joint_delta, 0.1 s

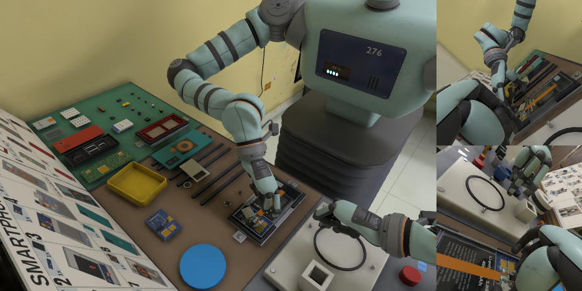R joints 64 42 -57 116 74 -72 38, 453 6 42, 2 4 -100, 45 89 4, 32, tips 13 8 93, 13 70 94, 6 36 62. L joints 35 61 -27 115 126 -58 -34, 438 129 78, 1 -45 -89, -14 88 -45, 0, tips 18 -37 67, 15 -38 104, 5 -37 62. Torso joints 163. Base. Camera 804 197 537, -56 -52 -64, -69 73 1

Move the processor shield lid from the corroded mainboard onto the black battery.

R493499501520444454625486t501511498i501490498m500500500 Lt500500500i500500501m500500500 B500500500
